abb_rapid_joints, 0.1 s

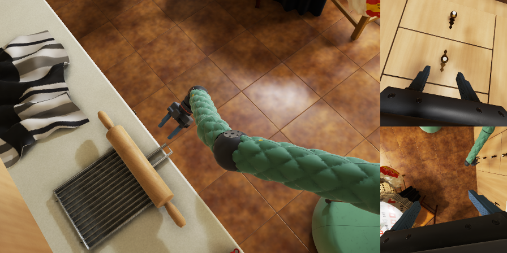R joints 134 4 -124 50 141 -99 37, 894 28 1023, 0 0 -100, 0 100 0, 110. L joints 66 29 -114 52 43 -88 137, 878 528 116, 0 87 -49, -100 0 0, 60. Torso joints 592. Camera 295 730 1485, 36 -20 -91, -61 -79 -6
T_ROB_R: MoveAbsJ [134.4,3.9,-124.4,50.2,141.0,-99.1,36.6], vmax, fine, tool0;
T_ROB_R: g_MoveTo 110.0;
T_ROB_L: MoveAbsJ [66.2,28.9,-114.5,51.6,42.7,-87.6,137.3], vmax, fine, tool0;
T_ROB_L: g_MoveTo 60.1;
Set_torso [591.6];

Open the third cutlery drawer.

T_ROB_R: MoveAbsJ [134.4,3.8,-124.4,50.1,141.0,-99.2,36.6], vmax, fine, tool0;
T_ROB_L: MoveAbsJ [64.9,28.9,-114.1,48.7,42.2,-85.2,136.4], vmax, fine, tool0;
